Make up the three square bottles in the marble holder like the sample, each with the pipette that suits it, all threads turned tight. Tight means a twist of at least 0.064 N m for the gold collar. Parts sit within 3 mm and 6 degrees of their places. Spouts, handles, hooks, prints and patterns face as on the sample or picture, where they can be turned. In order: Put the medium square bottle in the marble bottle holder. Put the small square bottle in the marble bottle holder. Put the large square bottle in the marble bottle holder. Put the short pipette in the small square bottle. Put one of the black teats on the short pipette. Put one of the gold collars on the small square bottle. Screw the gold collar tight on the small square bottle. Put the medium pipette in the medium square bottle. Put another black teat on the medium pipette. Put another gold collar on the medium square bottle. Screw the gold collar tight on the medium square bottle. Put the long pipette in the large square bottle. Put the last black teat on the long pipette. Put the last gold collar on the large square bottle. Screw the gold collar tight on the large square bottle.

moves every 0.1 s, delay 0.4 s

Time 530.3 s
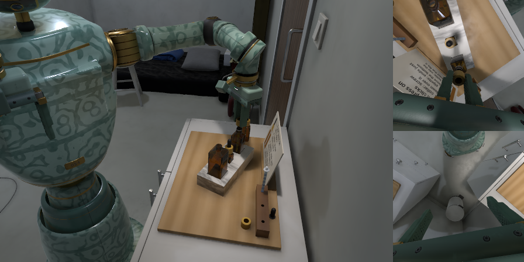C534 R422569344500600500576500566110e356523314 L533607424500600500457500590023e515558493

L499505500
L499505500
L500505500
L500505500
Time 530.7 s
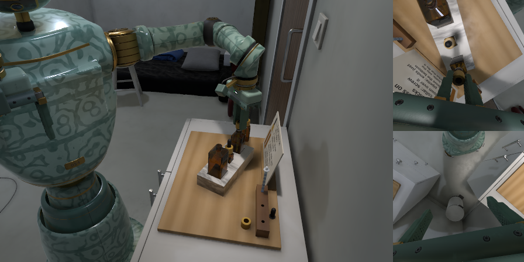C534 R422569344500600500576500566110e356523314 L534610424500600500457500590023e515558494

L500506500500502500500
L500500500500500500500
hold
hold
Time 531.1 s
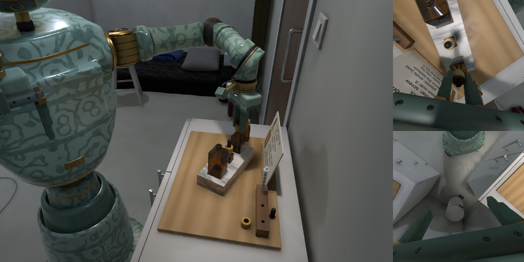C534 R422569344500600500576500566110e356523314 L533611424501600500457500590023e515558494

hold
hold
hold
L500500501500500501510
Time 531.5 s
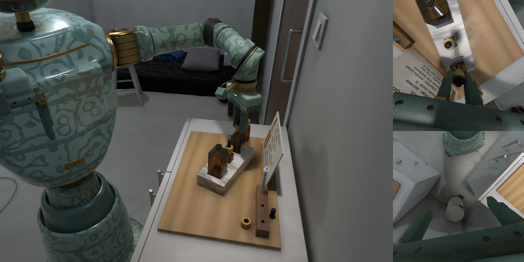C534 R422569344500600500576500566110e356523314 L533611424500600500457500590023e515559494

L500500501500500501505
hold
L499499500
L499501500
L499504500
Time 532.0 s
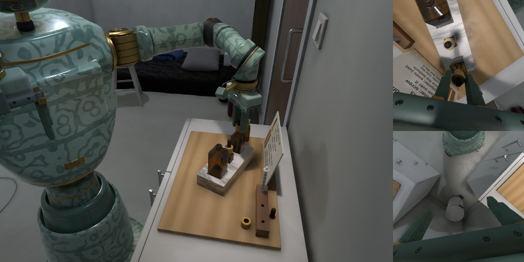C534 R422569344500600500576500566110e356523314 L534611424500600500457500590029e515559494

L500505500
L500503501
hold
hold
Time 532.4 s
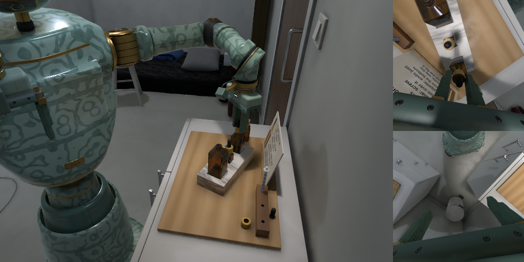C534 R422569344500600500576500566110e356523314 L533612424499600500457500590028e515559494

L499499500500500500472
hold
hold
L500499500
